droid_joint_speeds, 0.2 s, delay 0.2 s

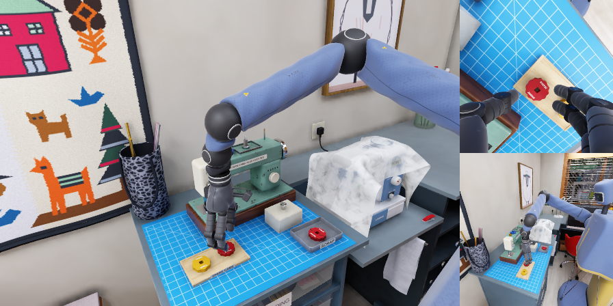R joints 115 -8 -103 97 -70 23 63, 591 295 899, 0 0 -100, -68 73 0, 60, tips 0 -42 177, 15 40 178, -15 40 178. Torso joints 538. Camera -26 539 1447, 84 -38 -40, -44 -90 -7

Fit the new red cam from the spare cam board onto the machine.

[-0.08, -0.02, -0.04, 0.01, 0.03, -0.09, 0.02, 0.61, 0.000, 0.000, 0.000, 0.000, 0.000, 0.000, 0.000, 0.000, 0.000, 0.000]
